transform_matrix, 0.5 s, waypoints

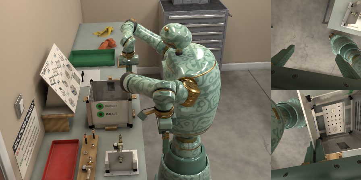R 339 -119 293, 0 0 -100, 100 -2 0, 3. L 228 579 386, 0 0 -100, 0 -100 0, 110. Base. Camera 361 1513 1187, -3 -85 -52, -100 5 -3
right matrix: 0.020 1.000 0.002 0.339 1.000 -0.020 0.000 -0.119 0.000 0.002 -1.000 0.293; gripper: 0.003
left matrix: 1.000 0.000 -0.004 0.228 0.000 -1.000 0.000 0.579 -0.004 0.000 -1.000 0.386; gripper: 0.110
base: 0.000 0.000 0.000

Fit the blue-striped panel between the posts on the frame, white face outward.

right matrix: 0.018 1.000 -0.003 0.339 1.000 -0.018 0.001 -0.119 0.001 -0.003 -1.000 0.202; gripper: 0.000
